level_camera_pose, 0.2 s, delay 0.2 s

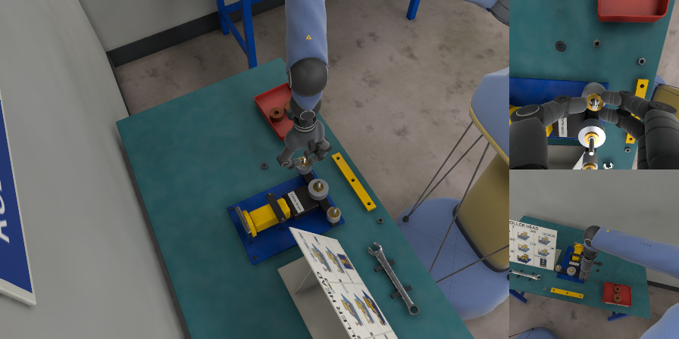R 55 1075 657, 0 100 0, 91 0 41, 18, tips 0 -22 159, 15 19 160, -15 19 161. Base. Camera 1182, -7 86 51, 100 8 0
R514769414500600500591500541018t500500500i500500500m500500500 B500500500

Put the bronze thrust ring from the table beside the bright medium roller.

R514772414500600500591500541004t500504497i500496498m500497499
